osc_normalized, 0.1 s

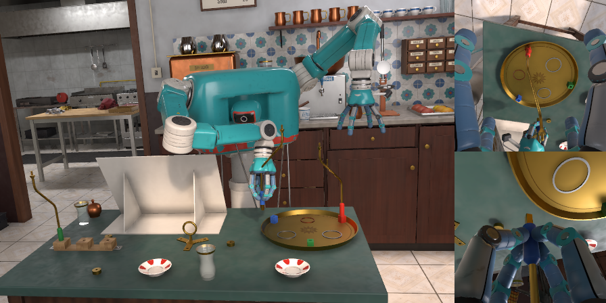R 370 -106 128, 26 -20 -94, 96 -4 27, 9, tips 0 -11 121, 11 0 122, 0 12 122, -11 0 122. L 455 216 323, -1 -1 -100, 90 43 -1, 126, tips 0 72 123, 73 0 123, 0 -73 123, -73 0 123. Base. Camera 1544 -692 575, -90 37 -22, 39 92 -7

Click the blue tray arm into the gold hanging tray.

[-0.018, 0.074, -0.008, 0.003, -0.004, 0.005, 1.00, 0.000, 0.000, 0.000, 0.000, 0.000, 0.000, 0.000, 0.000, 0.000, 0.000, 0.000, 0.000, 0.000, 0.000, 0.000, 0.000, 0.000, 0.000, -1.00, 0.000, 0.000, 0.000, 0.000, 0.000, 0.000, 0.000, 0.000, 0.000, 0.000, 0.000, 0.000, 0.000, 0.000, 0.000]
